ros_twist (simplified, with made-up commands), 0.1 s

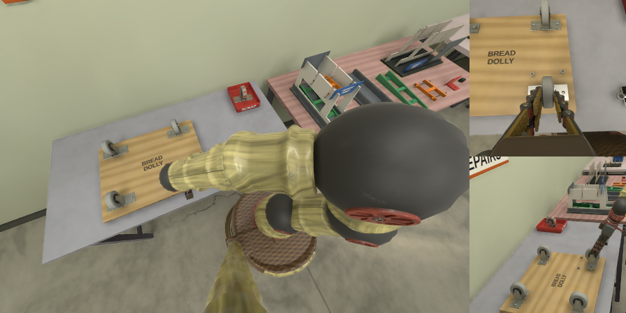R 325 305 131, 42 5 -90, 11 -99 0, 25. Camera 30 175 800, 41 -13 -90, -29 -96 0

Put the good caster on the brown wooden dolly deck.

twist: {linear: {x: -0.004, y: 0.005, z: -0.018}, angular: {x: 0.00, y: 0.00, z: 0.00}}
gripper: {position: 0.000}
